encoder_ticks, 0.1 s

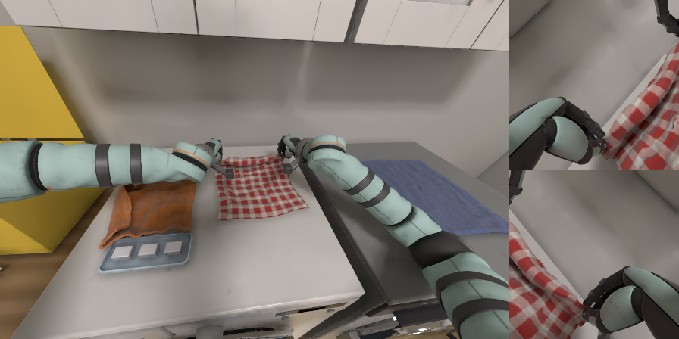R joints 65 50 -27 102 49 -76 62, 699 -177 156, 46 8 -88, 87 15 47, 0, tips 13 37 102, 18 48 104, 3 47 103. L joints 113 47 -93 96 49 -66 111, 696 34 149, 46 -9 -89, -87 15 -46, 0, tips 13 -36 103, 18 -46 105, 3 -46 104. Torso joints 121. Base. Head -8 22. Camera 245 -8 473, 76 -13 -63, -13 -99 5
2787,2611,1741,3214,2610,1188,2753,0,13,37,102,18,48,104,3,47,103,3332,2588,992,3138,2607,1299,3308,0,13,-36,103,18,-46,105,3,-46,104,121,0,0,2048,1958,2299

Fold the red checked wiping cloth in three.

2787,2614,1743,3213,2613,1189,2750,0,14,46,98,18,41,101,4,46,104,3336,2586,993,3137,2612,1296,3306,0,14,-47,98,17,-38,101,4,-43,103,120,0,0,2048,1958,2299
